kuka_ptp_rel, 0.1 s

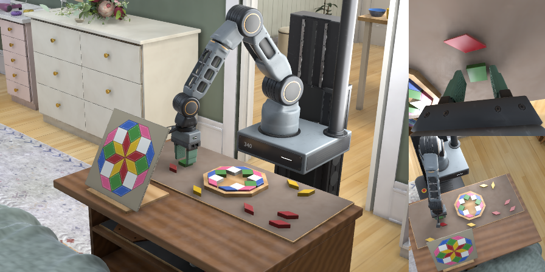R joints 16 29 117 1 34 -11, 444 -95 37, 1 0 -100, -12 -99 0, 48. Torso joints 440. Camera 1816 1235 861, -69 -63 -36, -68 74 1

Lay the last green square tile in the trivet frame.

PTP_REL {A1 -0.03, A2 0.20, A3 -0.07, A4 0.00, A5 -0.12, A6 0.03}
GRIP(28.6)
